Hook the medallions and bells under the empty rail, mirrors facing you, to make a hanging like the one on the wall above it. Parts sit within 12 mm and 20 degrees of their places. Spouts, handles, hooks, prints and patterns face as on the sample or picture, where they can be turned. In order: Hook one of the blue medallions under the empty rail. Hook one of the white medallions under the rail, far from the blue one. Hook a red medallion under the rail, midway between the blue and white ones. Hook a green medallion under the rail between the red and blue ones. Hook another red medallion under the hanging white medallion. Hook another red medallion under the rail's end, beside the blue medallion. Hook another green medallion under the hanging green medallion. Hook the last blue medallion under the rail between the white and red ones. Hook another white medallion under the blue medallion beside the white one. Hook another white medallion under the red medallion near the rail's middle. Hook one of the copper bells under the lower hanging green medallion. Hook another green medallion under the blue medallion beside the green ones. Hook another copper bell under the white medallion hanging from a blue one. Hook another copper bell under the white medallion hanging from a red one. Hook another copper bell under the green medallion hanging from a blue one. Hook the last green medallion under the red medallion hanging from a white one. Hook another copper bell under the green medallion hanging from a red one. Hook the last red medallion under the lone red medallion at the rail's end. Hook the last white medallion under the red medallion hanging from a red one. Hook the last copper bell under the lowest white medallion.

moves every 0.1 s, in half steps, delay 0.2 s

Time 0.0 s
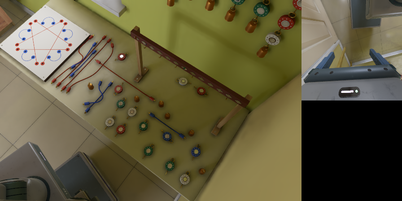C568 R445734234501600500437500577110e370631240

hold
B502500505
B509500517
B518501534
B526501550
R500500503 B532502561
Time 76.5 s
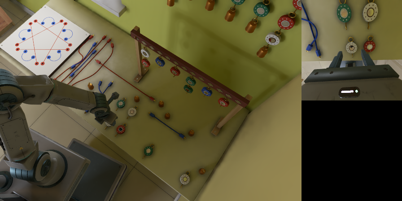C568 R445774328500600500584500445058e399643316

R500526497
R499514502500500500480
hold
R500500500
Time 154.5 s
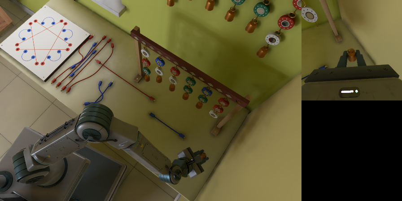C568 R556759290566563541555497417026e455669297

R512504601494460511500
R519510596496466507500
R521512575501478506500
R520508551502488504500
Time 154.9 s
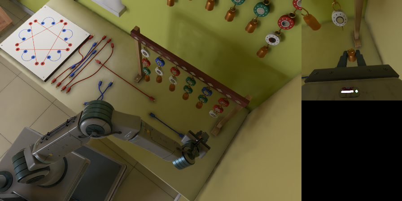C568 R558759309549569553575498434026e457672300

R514504524
hold
hold
hold
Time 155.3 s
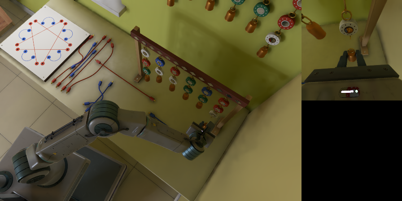C568 R561761319542570557580500440026e460679303

R513498516497506500500
R524498530494510501500
R524502533494508501500
R519504524498504499500
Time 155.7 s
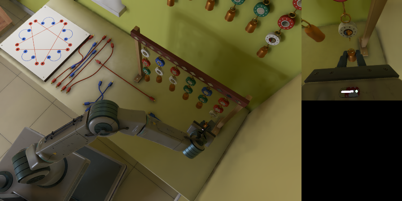C568 R564760322544571554578499437026e460681305

R514504517507502495500
R513506516513500490500
R511510512516500487500
R508512509519500487500
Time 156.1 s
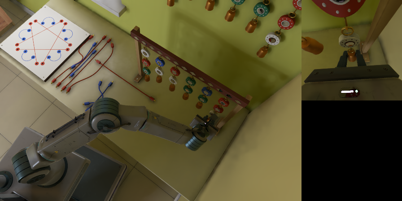C568 R567762327548568556577499436026e461683305

R504510508520500485500
R503508505517500486517
R502504504509500492500
hold
